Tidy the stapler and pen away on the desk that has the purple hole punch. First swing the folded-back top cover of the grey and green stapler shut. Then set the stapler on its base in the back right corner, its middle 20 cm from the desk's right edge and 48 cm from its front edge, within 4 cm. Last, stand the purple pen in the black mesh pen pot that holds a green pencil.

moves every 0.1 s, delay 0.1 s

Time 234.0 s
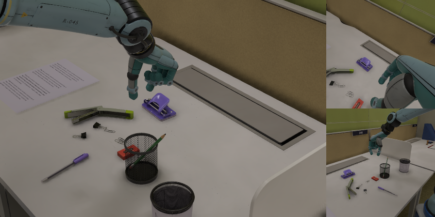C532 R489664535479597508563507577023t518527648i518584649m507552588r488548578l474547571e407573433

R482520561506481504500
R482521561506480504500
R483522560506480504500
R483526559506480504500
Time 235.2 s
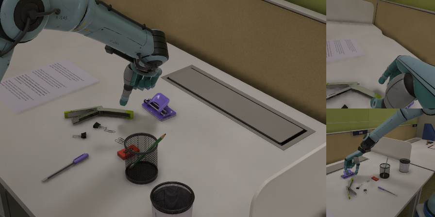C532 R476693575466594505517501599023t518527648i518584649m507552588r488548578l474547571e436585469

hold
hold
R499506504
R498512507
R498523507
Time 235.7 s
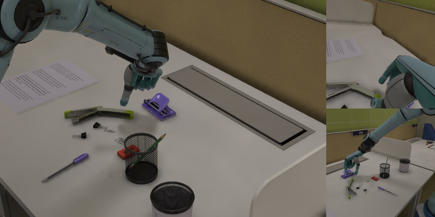C532 R477693575466594506517500599023t518527648i518584649m507552588r488548578l474547571e437585469

R499529505
R500531502
R500528500t500503500
R500521500t500504500i500496500
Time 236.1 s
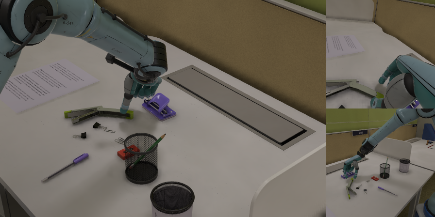C532 R476702577466594505517501599023t518527648i518584649m507552588r488548578l474547571e439588473

R499516500t501506499i501496500m500500499l501500499
Rt500501500i500500501m500500501l501500500
R500504500t499500500i500499500m500500501
Rt500505499i500494499m500500499r500500499l500500499
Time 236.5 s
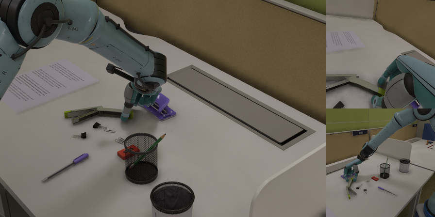C532 R476708577466594505517500599017t518532648i518582649m507552588r488548578l475547571e441591475

Rt500501500i500498500m500501500r500500501l500500501
Rt500503500i500496500l500500501
Rt500502501i500497501m500500501r500500501l500500501
Ri500495500
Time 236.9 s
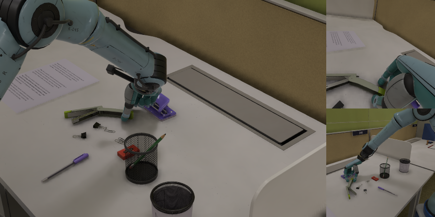C532 R476709577466594506517500599014t518534648i518579649m508552588r488548579l475547571e441591475

Rt500504500i500495500
Rt499505500i500494500
Rt499505500i500494500
Rt500505500i501494500
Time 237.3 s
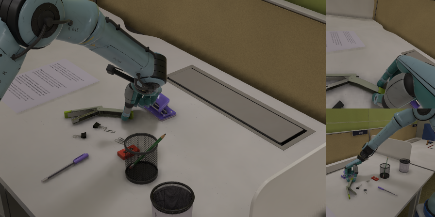C532 R476709577466594506517500599006t518538648i519572650m508552588r488548579l475546571e441591475

Rt500505500i501494500
Rt500506500i501494500
Rt500507498i501493498m500500499r500500499l500500499
Rt501514495i502486494m500500496r500500496l501500497
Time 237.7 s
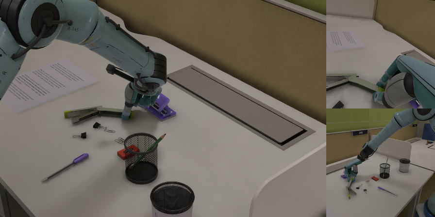C532 R476708577466594506517500599001t518541649i519568651m508552588r488548579l475546571e441591475

Rt501516494i502484493
Rt500508497i501490496m500500496r500500496l501501497
Rt500505498i502492497m500500496r500500496l501501497
Rm500500496l501501497
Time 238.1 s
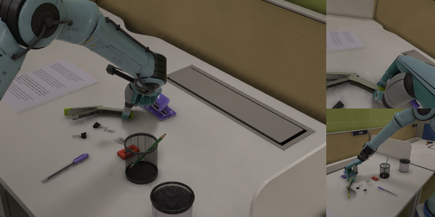C532 R476709577466594506517500599000t519544647i519567649m508552584r488548574l475547568e441591475

Rm500500496r500500497l500500497
Ri501492497m500500496r500501497l500500497
hold
R499498500499500499500m500500497r500501497l500501497
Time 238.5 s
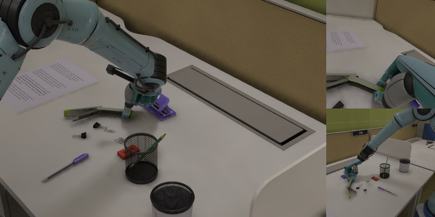C532 R476709577466594506517500599000t519543647i520567649m508552579r489548570l475548564e441591475

R498495501496501496500
R497491503493504493500m500501497r499501498
R495487504490507489500l500501499
R495485503488510487500t500506498i501491497r499502499
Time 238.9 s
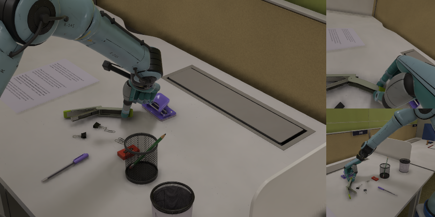C532 R476707578471596501520505598000t518543647i519567649m508553575r488549568l474549561e439589475

R493484502488512485500t501508498i502489496
R493485501488513486500t502510497i502487495r500502499
R493486502488512487500t502512497i502485495
R493488502488511488500t502514495i502483493
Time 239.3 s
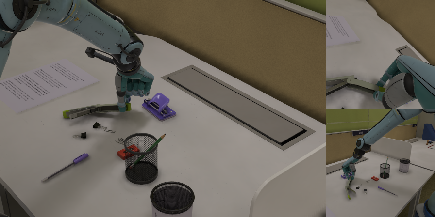C532 R474703578485598490535514593000t518544647i519566649m508553575r488551567l474549561e432583474

R493488502487511487500t502515495i503482493
R492489502486512486500
R492489503485513485500
R491488504486513484500
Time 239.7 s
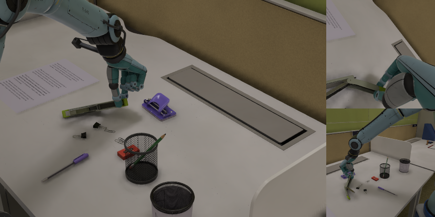C532 R472699577497597476549522584000t518545647i519566649m508553575r488551567l474549561e428580476

R490488505486512483500
R489489505487511483500
R488490506487511482500
R488491506487511482500
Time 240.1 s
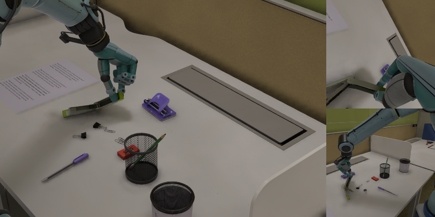C532 R469695578510592461565524573000t518545647i519566649m508553575r488551567l474549561e423582482

R487492508487510482500
R486492508487509481500
R485493508487508481500
R485495508488508480500
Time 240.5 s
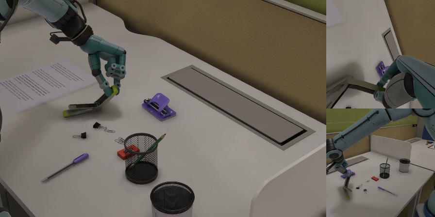C532 R465692580523581447577518561000t518545647i519566649m508553575r488551567l474549561e419586492

R485496509488507480500
R484497509488507480500
R484498510488506479500
R483500509489505479500
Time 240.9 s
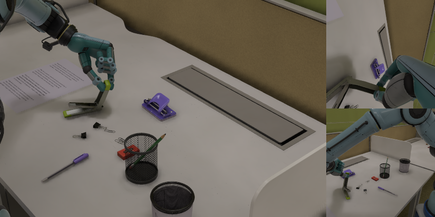C532 R461689583535567434585507553000t518545647i519566649m508553575r488551567l474549561e414593505

R483502510489504479500
R483504509489504479500
R483506510489503478500t503514495
R484507508489503479500
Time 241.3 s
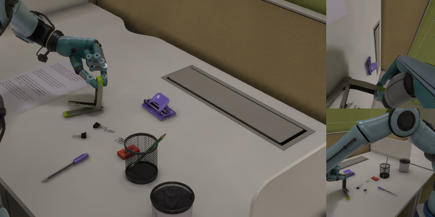C532 R456689586546548426587492548000t517545647i519567649m508553575r488551567l474549561e408603517

R487507507491502483500
R490507504493501488500
R494505502496500493500
R498504500t505513496
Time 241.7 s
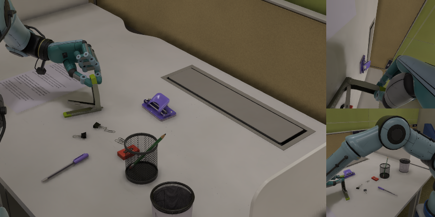C532 R452689588553532421585480548000t517545646i519567649m508553575r488551567l474549561e404613526

hold
R500504499499501500500
hold
R500500500500500500500
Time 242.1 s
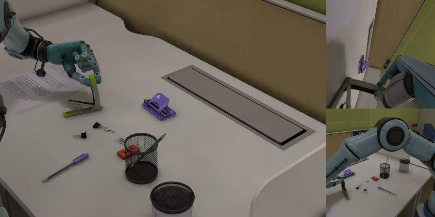C532 R451689588553530421585478549000t517545646i519567649m508553575r488551567l474549561e403614527

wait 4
R500500500500500500500
hold
hold
hold
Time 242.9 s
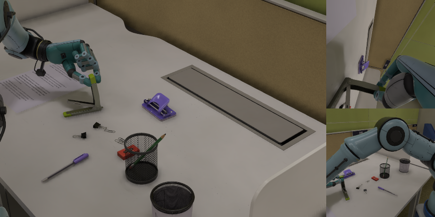C532 R451689589554530421584478549000t518545647i519567649m508553575r488551567l474549561e403614527

R500500500
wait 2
Rt505513496i504481492
hold
Rt502507498i501490496
Rt499500500i498500500
Rt499499500i498501500
hold
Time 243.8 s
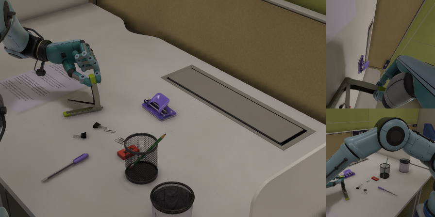C532 R451689589554530421584478549000t518545647i519568649m508553575r488551567l474549561e403614527

Rt500498500i500500499
Ri500501500
Rt500494500i499505500m500500501r500500501
Rt501489501i499511500m500500502r500500504l501497503
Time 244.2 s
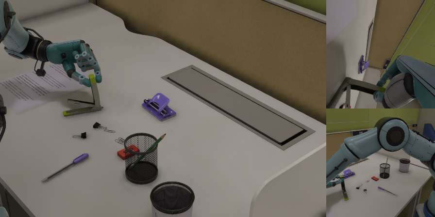C532 R451689589554530421584478549001t517542647i519569649m508553575r488551567l474549561e403614527

Rt501488501i499509500m500499508r500497507l501498506
Rt500494501m500499506r500499504l500499505
Rt500499500i500501500m500497506r500498506l500500503
Rt500502500m500498505r500499505l500500502
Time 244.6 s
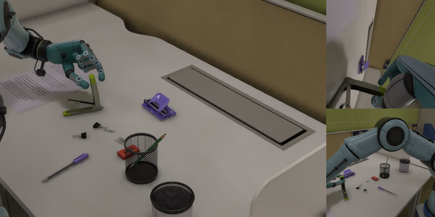C532 R451689589554530421584478549017t518531648i518579649m508552581r488550573l474547566e403614527

R499500498500499502500t500498500i500502500r500498504l500500502
R498502495500497506500t500496500i500504500r500500502l500500502
R496501493501493510500m500501502r500500501l501500502
R494498491502489514500r500500501l501500502
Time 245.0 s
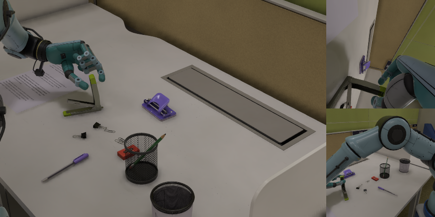C532 R451690588554532422584481551019t518529648i518582649m508550586r488548578l474547569e403613526

R493496490503487517500
R492494490504486518500m499501502l500499501
R492495490504486519500
R492495490504486519500
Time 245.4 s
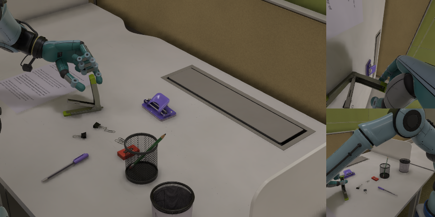C532 R449689585558545432578495563021t518528648i518584649m507551588r488548578l474546570e403602515

R493496490504486519500
R493496490505486519500
R494497490505486519500
R496497490504486519500
